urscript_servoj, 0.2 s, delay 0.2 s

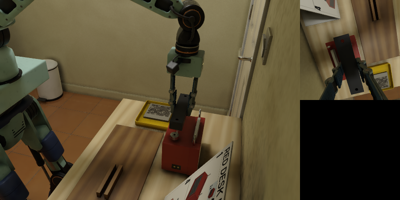R joints 5 50 21 68 -17 65 -74, 644 67 209, -1 0 -100, -100 0 1, 37. Torso joints 428. Base. Camera 745 -616 660, -24 81 -53, 96 29 0
servoj([0.0893, 0.8738, 0.3595, 1.1876, -0.2990, 1.1403, -1.2946])
rq_move(187)
set_torso([0.428])
set_base([0.000, 0.000, 0.0000])

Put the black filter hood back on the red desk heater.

servoj([0.0307, 1.0490, 0.3494, 0.8555, -0.3141, 1.2757, -1.3389])
rq_move(205)
set_base([0.000, 0.000, 0.0001])
